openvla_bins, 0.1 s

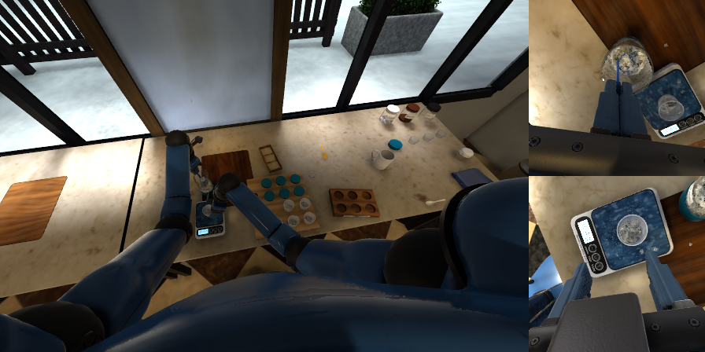R -214 135 820, -42 49 76, -1 -84 54, 66. L -318 -25 878, -6 45 89, 80 56 -23, 6. Base. Head -10 57. Camera 922, 0 -54 -84

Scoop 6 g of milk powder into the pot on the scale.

128 128 128 128 128 128 180 124 130 124 139 135 123 0 128 128 128 128 128
